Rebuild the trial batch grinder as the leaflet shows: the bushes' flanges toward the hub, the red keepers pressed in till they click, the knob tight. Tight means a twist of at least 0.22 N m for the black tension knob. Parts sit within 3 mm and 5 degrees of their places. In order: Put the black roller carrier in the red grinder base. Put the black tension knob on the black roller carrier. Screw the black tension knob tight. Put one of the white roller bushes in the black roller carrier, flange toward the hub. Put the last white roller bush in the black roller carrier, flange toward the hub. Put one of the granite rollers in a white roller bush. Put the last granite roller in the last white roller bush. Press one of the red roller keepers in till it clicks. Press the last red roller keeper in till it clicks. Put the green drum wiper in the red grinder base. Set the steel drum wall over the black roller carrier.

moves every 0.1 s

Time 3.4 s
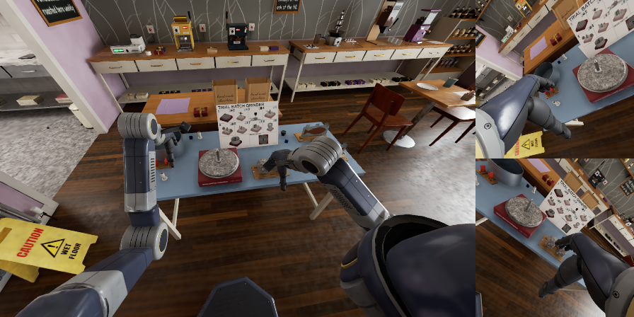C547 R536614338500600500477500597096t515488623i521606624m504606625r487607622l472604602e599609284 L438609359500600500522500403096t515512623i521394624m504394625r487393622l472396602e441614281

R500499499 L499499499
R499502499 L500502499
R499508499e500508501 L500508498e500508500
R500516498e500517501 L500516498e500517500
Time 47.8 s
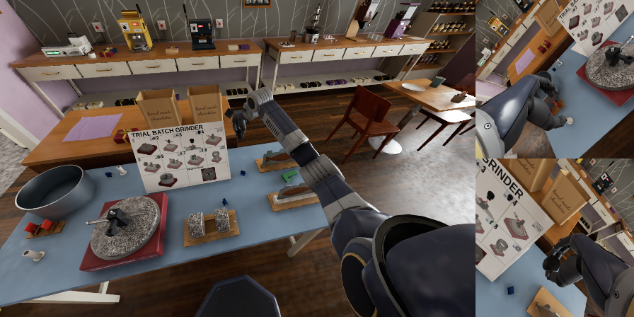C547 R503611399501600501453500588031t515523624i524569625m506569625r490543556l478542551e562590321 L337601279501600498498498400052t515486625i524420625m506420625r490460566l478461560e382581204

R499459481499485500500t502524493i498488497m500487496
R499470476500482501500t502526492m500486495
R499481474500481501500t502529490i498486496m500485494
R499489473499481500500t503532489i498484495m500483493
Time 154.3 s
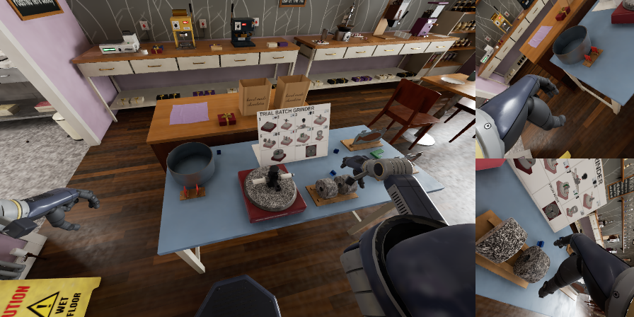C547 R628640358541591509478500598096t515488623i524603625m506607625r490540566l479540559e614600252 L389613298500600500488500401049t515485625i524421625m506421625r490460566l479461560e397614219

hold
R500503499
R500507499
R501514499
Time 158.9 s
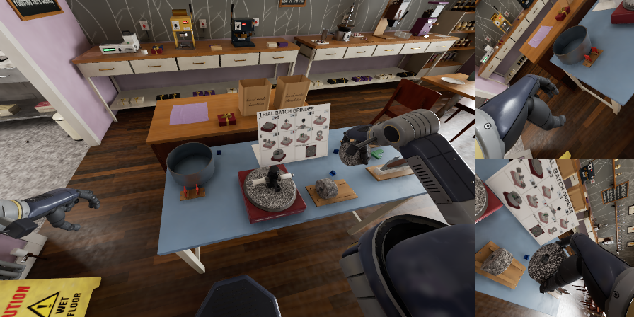C547 R605600355542590510478500598086t515494625i524598627m507592626r490543556l478542551e622581260 L389613298500600500488500401049t515485625i524421625m506421625r490460566l479461560e397614219

R448495493e499496524
R448497493e498496527
R448497493e496493533
R447497493e494493537
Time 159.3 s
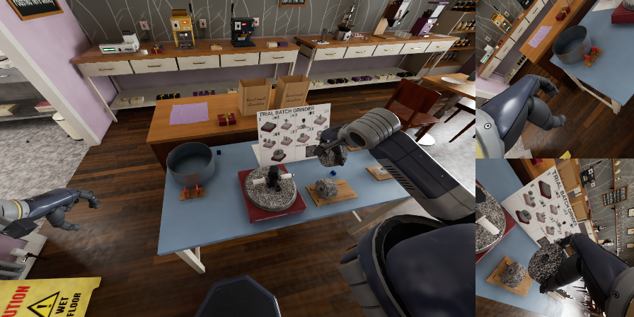C547 R582599353542590510478500598086t515494625i524598627m507592626r490543556l478542551e621579272 L389613298500600500488500401049t515485625i524421625m506421625r490460566l479461560e397614219

R447497492e489493542
R448497493e484491546
R448497493500499500500e478490548
R447497493e473491549
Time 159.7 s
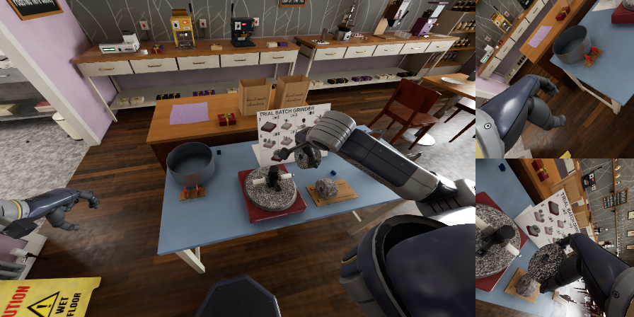C547 R559599350542590510477500597086t515494625i524598627m507592626r490543556l478542551e614576291 L389613298500600500488500401049t515485625i524421625m506421625r490460566l479461560e397614219

R448497493e470482548
R448497493e468466546
R448497493e463456543
R448497492t499535502e456454538
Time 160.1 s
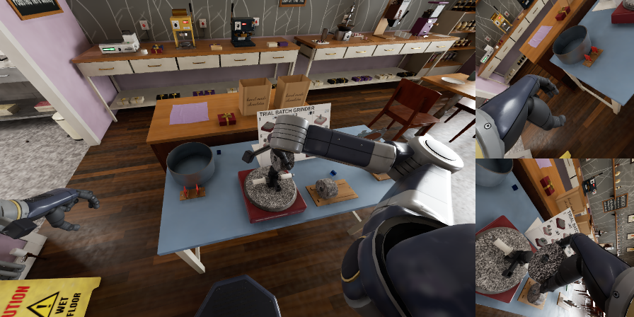C547 R536599347542590510477500597086t515494625i524598627m507592626r490543556l478542551e599563311 L389613298500600500488500401049t515485625i524421625m506421625r490460566l479461560e397614219

R449498492e454455531
R449503493e449461526
R451509493e448475521
R459521494e454497517
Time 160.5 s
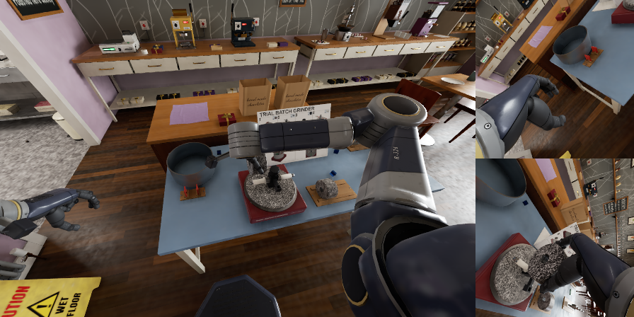C547 R514602344542590510477500597086t515494625i524598627m507592626r490543556l478542551e577547323 L389613298500600500488500401049t515485625i524421625m506421625r490460566l479461560e398614219

R469533496e464518514
R481542498e477525510
R491547498e485526505
R496547498e489526503 Le498501501
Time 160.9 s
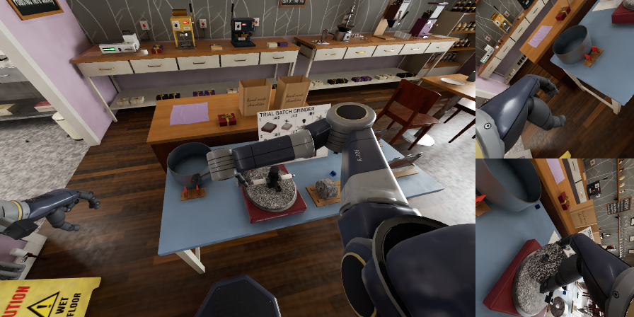C547 R504620343542590510477500597086t515494625i524598627m507592626r490543556l478542551e564556327 L389613298500600500488500401049t515485625i524421625m506421625r490460566l479461560e398614219

R497543498e492524502
R498531498e494516501
R499520498
R500506499
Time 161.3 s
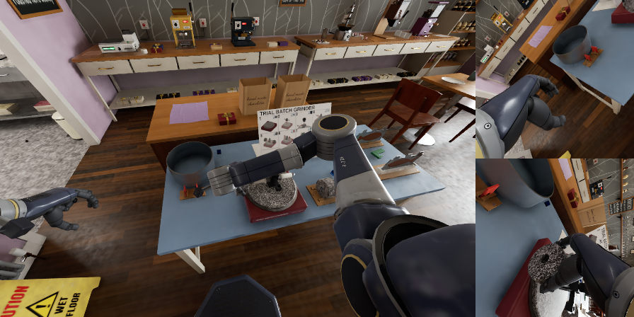C547 R503635343542590510477500597086t515494625i524598627m507592626r490543556l478542551e561564328 L389612298500600500488500401049t515485625i524421625m506421625r490460566l479461560e397613219

hold
hold
hold
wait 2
R501497500
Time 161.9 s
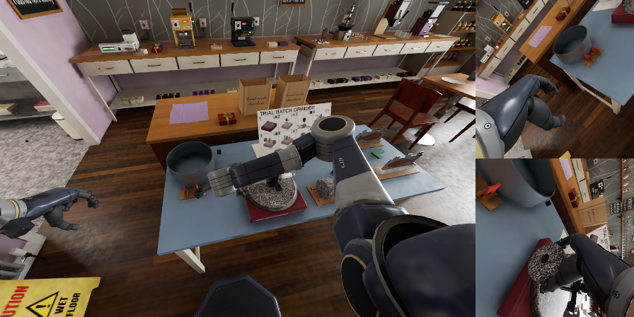C547 R503636343542590510477500597086t515494625i524598627m507592626r490543556l478542551e561564328 L389612298500600500488500401049t515485625i524421625m506421625r490460566l479461560e397613219

hold
R501497499
Rt498534502
hold
R502497499
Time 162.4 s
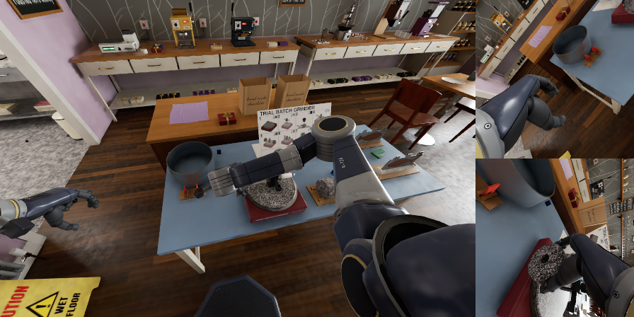C547 R503636343542590510477500597086t514494625i524597627m507592626r490543556l478542551e561564328 L389612298500600500488500401049t515485625i524421625m506421625r490460566l479461560e397613219

R504497500500500499500
R508498501500500498500
R512498503500500497500
R515498503
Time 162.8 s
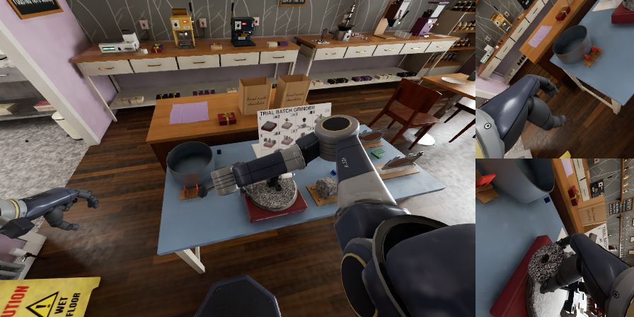C547 R507636344545589510477501597086t514494625i524597627m507592626r490543556l478542551e563564328 L389612298500600500488500401049t515485625i524421625m506421625r490460566l479461560e397613219

R516497503501500499500
R519497503
R524497503e521492495
R526497504e523491493
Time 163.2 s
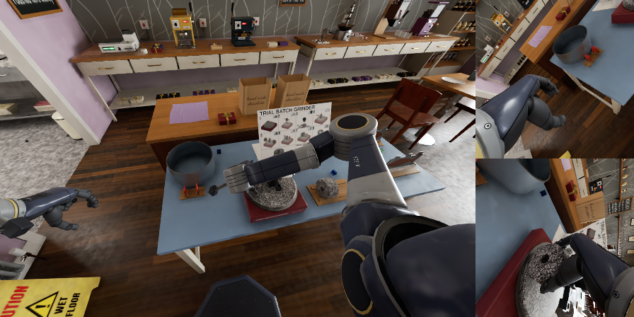C547 R516635347545589510477500597086t514494625i524597627m507592626r490543556l478542551e571561326 L389611298500600500488500401049t515485625i524421625m506421625r490460566l479461560e397613219

R524497504e522492494
R518497503t500534502
R511497501
hold
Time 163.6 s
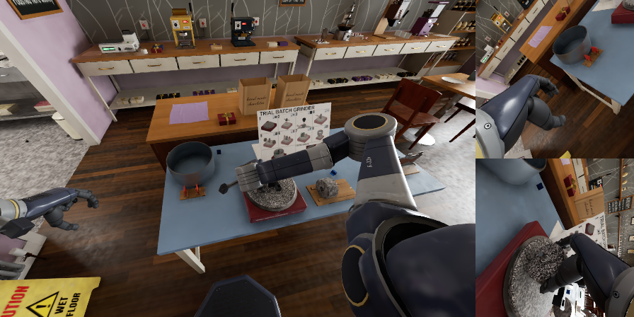C547 R523636348545589510477500597086t515494625i524597627m507592626r490543556l478542551e578559323 L389612298500600500487500401049t515485625i524421625m506421625r490460566l479461560e397613219

R501497499
hold
hold
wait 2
R501500499t499525503i499490502m499488500
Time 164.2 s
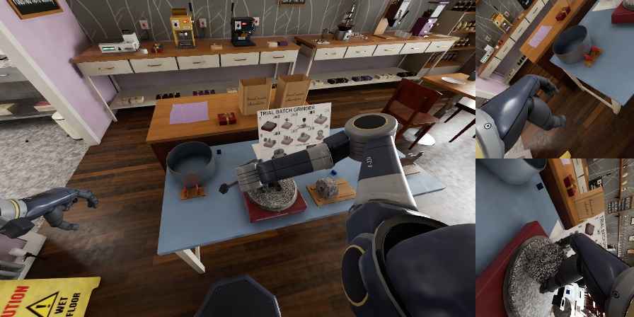C547 R523636348545589510477500597086t515494625i524597627m507592626r490543556l478542551e579559323 L389612298500600500488500401049t515485625i524421625m506421625r490460566l479461560e397613219

Rt500508502i500497501m500496500
R501498499t500499500i500501500m500501500
Rt500499500i500502500m500502500
Rt500499500m500503500
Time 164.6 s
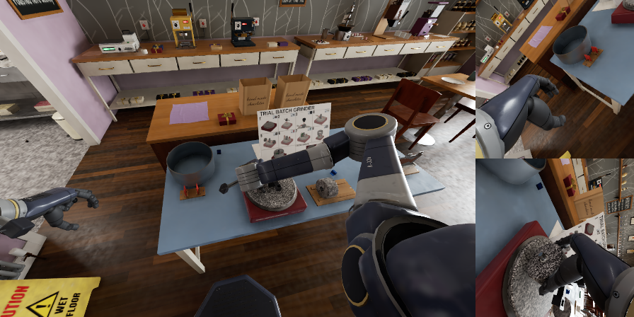C547 R523636349545589511477500597091t515491624i524598627m507595626r490543556l478542551e579560324 L389612298500600500488500401049t515485625i524421625m506421625r490460566l479461560e397613219

Rt500499500i500501500m500504500
Rt500498499i500504499m500511499r500500503l500498504
Rt500497499i500505498r500499504l500499503
Ri500505498r500498507l501498506
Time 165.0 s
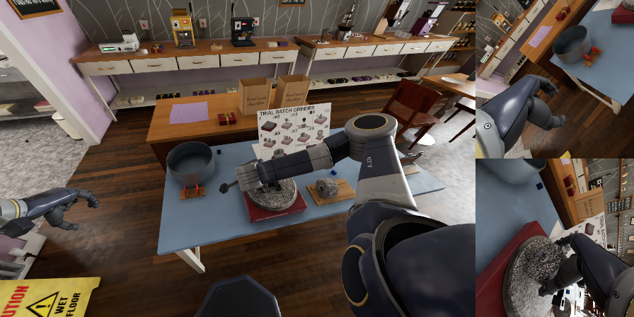C547 R523636349545589510477500597096t516488623i524601626m507605625r490542559l478540554e579560324 L389612298500600500488500401049t515485625i524421625m506421625r490460566l479461560e397613219

Rm499502500l501500503
Rr500501503l500500503
Rr500500502l500500502
Ri500505498
hold
Rr500499501l501500501
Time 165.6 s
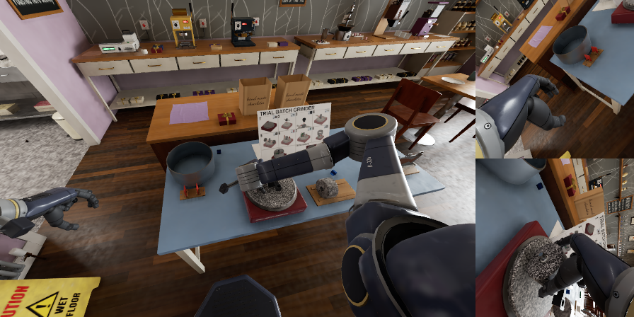C547 R523636348545589510477500597096t516487623i523601626m506606626r490540565l479539559e579560324 L389612298500600500488500401049t515485625i524421625m506421625r490460566l479461560e397613219

hold
hold
Rr500500501
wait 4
R500499499
R498495498
R496489498
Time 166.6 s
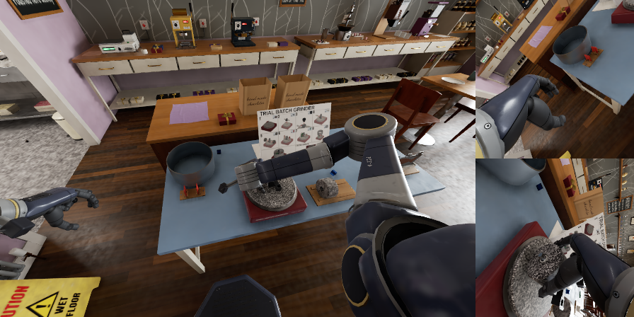C547 R522634348545589510477500597096t516487623i523601626m506606626r490540566l479540559e578559324 L389612298500600500488500401049t515485625i524421625m506421625r490460566l479461560e397613219

R493479497
R492471497500500501500e495483501
R500466498499501503500
R513465499498500507500
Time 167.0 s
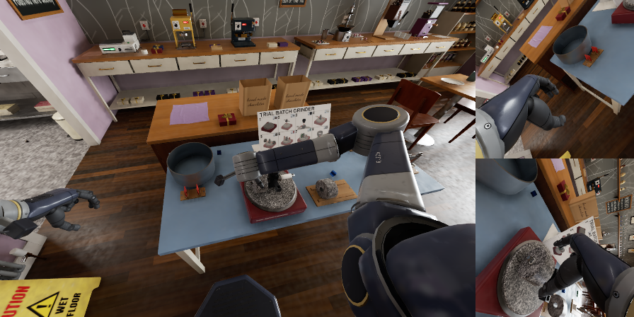C547 R521623347542590509478500597096t516487623i523601626m506606626r490540566l479540559e579554323 L389613298500600500488500401049t515485625i524421625m506421625r490460566l479461560e398614219

R532472500497500513500
R547480501496500517500
R555488502496500518500e574500431
R556492502496500517500e560504425
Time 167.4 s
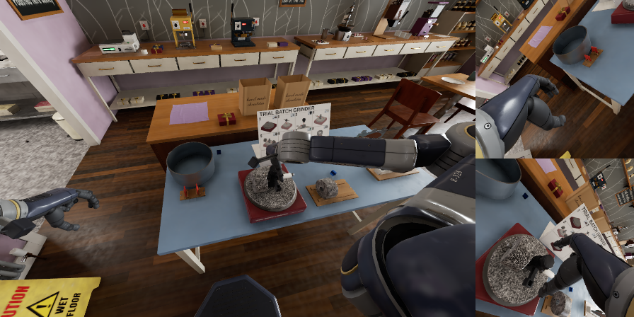C547 R539614348519598504477501597096t515487623i523601626m506606626r490540566l479540559e607550302 L389612298500600500487500401049t515485625i524421625m506421625r490460566l479461560e397613219

R556495502496500515500e548510423
R556498503497501515500e533511427
R556500503498501514500
R556499503498500513500
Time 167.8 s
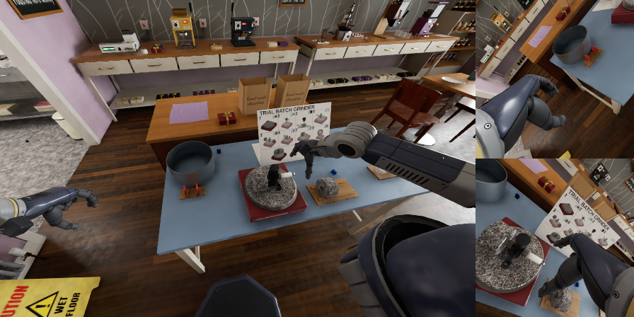C547 R563613350497600499478500597096t515487623i523601626m506606626r490540566l479540559e624554270 L389611298500600500488500401049t515485625i524421625m506421625r490460566l479461560e396613220

R556500502497500513500
R556502502497500513500
R554509502497500513500e499530479
R551517502497499514500e497531488
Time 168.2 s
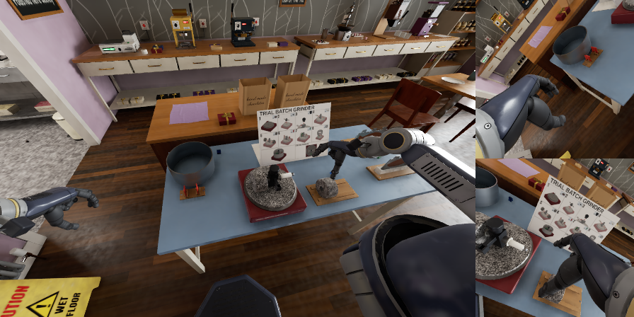C547 R587616352476597494478500598096t515487623i523601626m506606626r490540566l479540559e625567255 L389612298500600500487500401049t515485625i524421625m506421625r490460566l479461560e396613220

R544529501497499514500e495534497
R537538501497500513500e493536504
R529542501497500512500e492532510
R523542500498500511500
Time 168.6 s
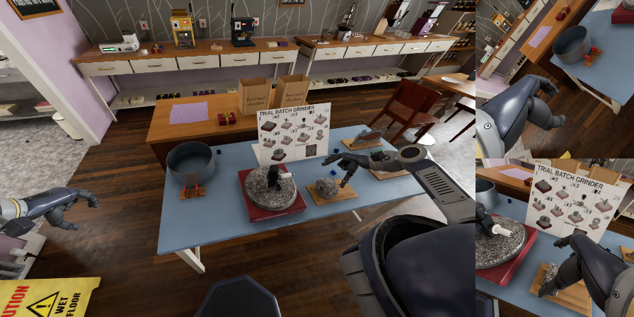C547 R601633353457590490477500597096t515487623i523601626m506606626r490540566l479540559e622581256 L389612298500600500488500401049t515485625i524421625m506421625r490460566l479461560e396613219

R516532499498500508500
R510520499499500504500
R505509499500500501500
hold
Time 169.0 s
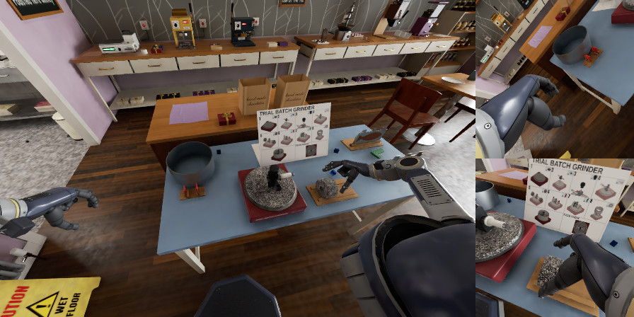C547 R605640353451586489477500597096t515487623i523601626m506606626r490540566l479540559e620588259 L389612298500600500488500401049t515485625i524421625m506421625r490460566l479461560e396613219

hold
hold
hold
R500499500
R499499500
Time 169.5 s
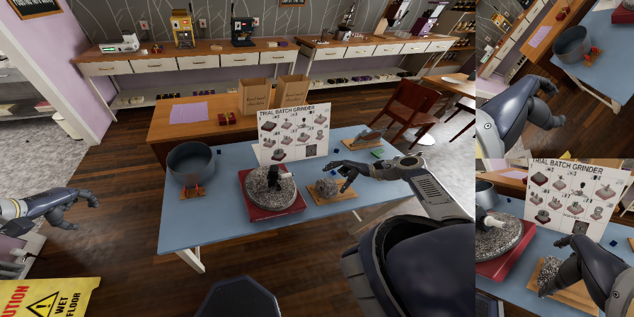C547 R605640353451587489477500597096t515487623i523601626m506606626r490540566l479540559e620588259 L389612298500600500488500401049t515485625i524421625m506421625r490460566l479461560e397613219

hold
hold
hold
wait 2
R500503499
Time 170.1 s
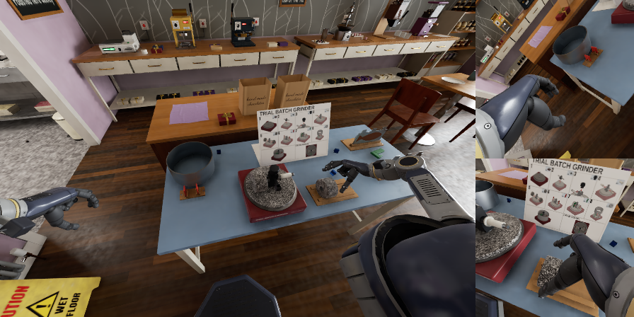C547 R605640353451587489478500597096t515487623i523601626m506606626r490540566l479540559e620588259 L389612298500600500488500401049t515485625i524421625m506421625r490460566l479461560e397613219

R500508499
R499514499
R499519499e497506504
R499521499
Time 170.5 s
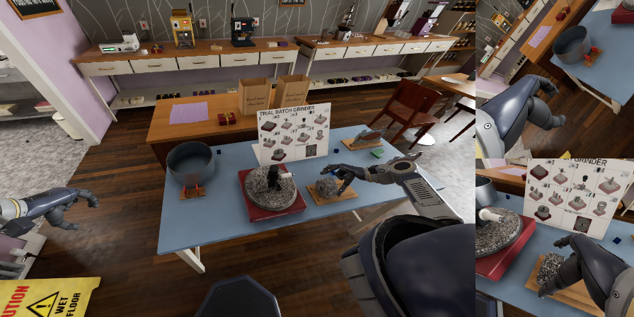C547 R605648353451587489477500597096t515487623i523601626m506606626r490540566l479540559e619591260 L389612298500600500487500401049t515485625i524421625m506421625r490460566l479461560e397613219

R500520499500500500500
R500519499
R500517499
R499513499
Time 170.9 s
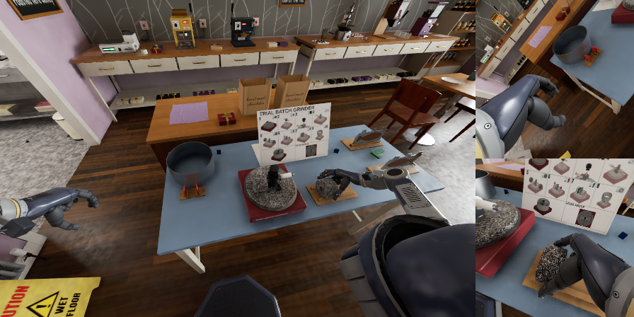C547 R604656353451586488477500597096t515487623i523601626m506606626r490540566l479540559e616595262 L389612298500600500488500401049t515485625i524421625m506421625r490460566l479461560e397613219

R500508499
Ri500505498
Ri500505498
Rt500509502i500502500m500496500
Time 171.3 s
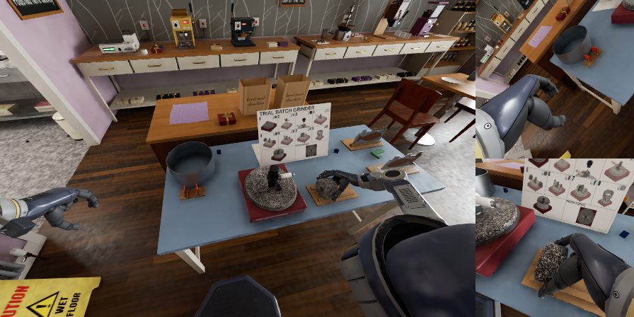C547 R605658353451587489477500597096t515488623i523603625m506606626r490540566l479540559e616596263 L389612298500600500488500401049t515485625i524421625m506421625r490460566l479461560e397613219

R500500499t500510502m500495500
hold
Rt499500500m500496500
Rm500496500
Rm500496500
